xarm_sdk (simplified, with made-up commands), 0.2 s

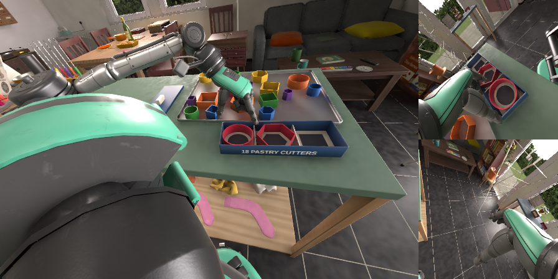R 461 -259 366, -1 0 -100, 100 0 -1, 96, tips 15 -12 123, 21 106 124, 4 106 125, -13 107 122, -28 104 102. L 346 344 80, -1 -1 -100, -54 84 0, 65, tips 15 8 124, 15 -102 125, 6 -44 73, -10 -40 64, -22 -39 58. Base. Head 57 40. Camera 118 71 355, 30 64 -70, 83 -54 -14
right.set_servo_cartesian([461.1, -259.3, 365.9, -179.7, 0.1, 90.0])
right.set_gripper_position(850)
right.move_thumb(14.9, -12.0, 123.1)
right.move_index(21.1, 105.7, 124.2)
right.move_middle(3.9, 106.3, 125.3)
right.move_ring(-12.6, 106.7, 121.6)
right.move_little(-28.1, 104.4, 102.2)
left.set_servo_cartesian([345.8, 343.6, 80.1, -179.7, -0.7, -147.3])
left.set_gripper_position(578)
left.move_thumb(15.3, 7.5, 124.5)
left.move_index(15.3, -101.7, 125.0)
left.move_middle(6.4, -43.8, 73.4)
left.move_ring(-9.9, -40.2, 63.6)
left.move_little(-21.6, -39.4, 57.5)
base.move(0.0, 0.0, 0.0)
head.move(57.0, 39.9)

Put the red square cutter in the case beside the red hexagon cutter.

right.set_servo_cartesian([461.6, -259.0, 365.7, -179.6, 0.2, 90.0])
left.set_servo_cartesian([362.7, 367.7, 84.7, -180.0, -0.8, -139.3])
left.set_gripper_position(586)
left.move_thumb(15.4, 8.1, 124.5)
left.move_index(15.3, -101.3, 125.2)
left.move_middle(6.5, -43.9, 73.8)
left.move_ring(-9.9, -40.3, 64.8)
left.move_little(-21.5, -39.3, 58.6)
base.move(0.0, 0.1, 0.0)
head.move(56.9, 39.8)
